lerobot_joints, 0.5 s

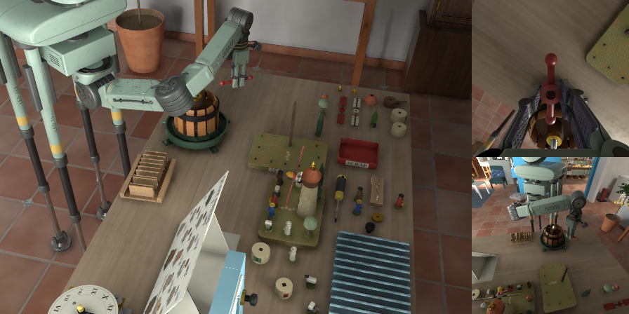R joints -3 106 -71 94 -68 103 41, 503 405 205, -9 5 -99, 89 -45 -10, 34. Torso joints 608. Base. Camera 1572 -804 1251, -49 56 -66, 74 67 2
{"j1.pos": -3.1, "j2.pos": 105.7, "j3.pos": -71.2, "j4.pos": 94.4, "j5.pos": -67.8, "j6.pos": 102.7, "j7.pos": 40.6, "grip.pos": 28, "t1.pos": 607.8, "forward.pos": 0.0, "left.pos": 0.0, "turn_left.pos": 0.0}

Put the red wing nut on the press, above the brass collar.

{"j1.pos": 11.3, "j2.pos": 108.9, "j3.pos": -59.0, "j4.pos": 113.2, "j5.pos": -57.4, "j6.pos": 106.4, "j7.pos": 12.6, "grip.pos": 20, "t1.pos": 606.3, "forward.pos": 0.1, "left.pos": 0.0, "turn_left.pos": 0.0}
